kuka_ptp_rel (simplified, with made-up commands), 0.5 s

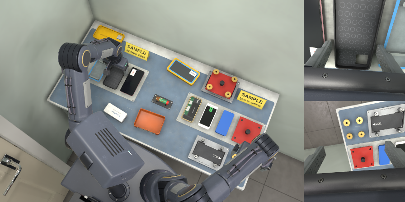R joints 50 -10 25 108 -15 72 -22, 301 -386 258, 0 0 -100, 0 100 0, 110. L joints 5 37 -13 101 -18 39 3, 456 318 30, 0 0 -100, -8 100 0, 82. Torso joints 498. Base. Camera -88 -221 1603, 29 19 -94, 50 -87 -2

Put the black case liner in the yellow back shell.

L: PTP_REL {A1 -0.10, A2 -0.13, A3 0.00, A4 -0.01, A5 0.01, A6 0.21, A7 0.05}
L: GRIP(72.0)
